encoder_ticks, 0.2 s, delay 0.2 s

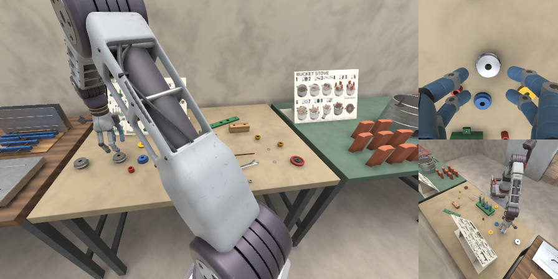R joints 10 39 86 -1 55 38, 922 -108 92, -1 -1 -100, 68 -74 0, 52, tips 18 -34 147, 18 34 146, -18 34 146, -18 -34 146. Torso joints 344. Head -56 37. Camera 283 118 530, 45 -66 -60, -82 -57 0
2159,2494,3028,2042,2674,2481,52,18,-34,147,18,34,146,-18,34,146,-18,-34,146,344,1416,2469

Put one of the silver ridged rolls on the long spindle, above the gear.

2150,2520,3013,2044,2657,2488,53,18,-34,147,18,34,146,-18,35,146,-18,-34,146,344,1418,2469
